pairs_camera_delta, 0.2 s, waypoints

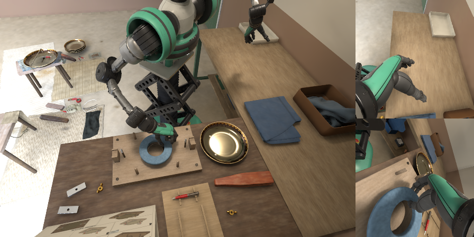R -49 110 845, 11 80 59, 90 -34 29, 28, tips 15 23 125, 24 67 125, 7 66 125, -10 43 56, -22 41 51. L 474 -458 1048, 66 51 55, 37 41 -83, 96, tips 15 12 123, 21 -106 124, 4 -106 125, -13 -107 122, -28 -104 102. Base. Camera 796, 2 -60 -80

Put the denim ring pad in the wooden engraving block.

R: position x=+0 y=+0 z=+0 rotation rx=+0.2 ry=-0.2 rz=+0.1 grip=-15 thumb thumb_x=+1 thumb_y=+23 thumb_z=-6 index index_x=-2 index_y=-11 index_z=-3 middle middle_x=-1 middle_y=-10 middle_z=-4 ring ring_x=+0 ring_y=-1 ring_z=+0 little little_x=+1 little_y=-1 little_z=+1 | L: position x=+0 y=+0 z=+0 | base forward=+0 left=+0 turn_left=+0.0
